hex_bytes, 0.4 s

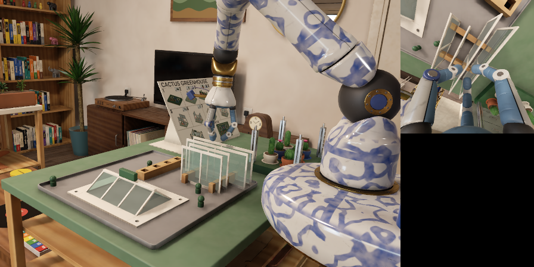R 65 263 998, -4 100 -6, 60 7 80, 22, tips 0 -19 147, 16 9 146, -17 10 146. Base. Camera 410, 1 25 97, 100 -6 0

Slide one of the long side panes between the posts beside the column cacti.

80580485A800800800D80800800800800800800800800800800800800
